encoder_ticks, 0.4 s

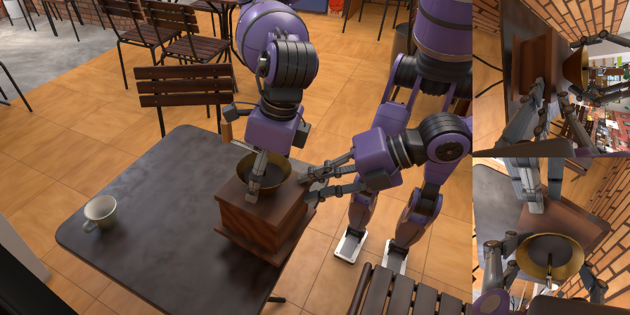R joints 63 50 -41 86 55 -97 -62, 618 -257 925, 7 -17 -98, 98 18 4, 99. L joints 68 37 -73 92 -122 20 -88, 560 -172 902, 29 -79 -54, 18 -50 84, 20. Torso joints 508. Camera 1042 -33 1401, -63 -41 -66, -51 86 -5
2760,2619,1580,3025,2672,940,1342,99,2827,2469,1214,3097,664,2273,1051,20,508

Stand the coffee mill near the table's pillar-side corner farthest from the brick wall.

2762,2625,1584,3043,2675,931,1346,77,2826,2470,1220,3100,663,2276,1057,9,508
